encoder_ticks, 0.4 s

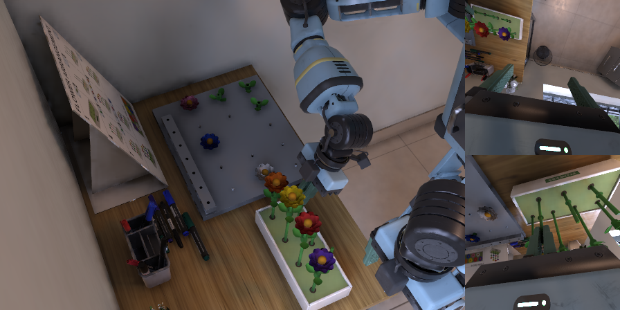R joints 85 37 -101 118 46 -77 90, 426 -132 159, 40 0 -92, 0 100 0, 6. L joints 119 35 -90 83 -75 103 -130, 501 208 466, 0 0 -100, 0 100 0, 110. Torso joints 508. Base. Camera 812 362 1178, -24 -53 -81, -91 41 -1
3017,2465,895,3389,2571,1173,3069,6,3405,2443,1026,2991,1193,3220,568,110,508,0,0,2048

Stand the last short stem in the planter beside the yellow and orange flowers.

2988,2458,885,3365,2539,1192,3071,0,3405,2443,1026,2991,1193,3220,568,110,508,0,0,2048
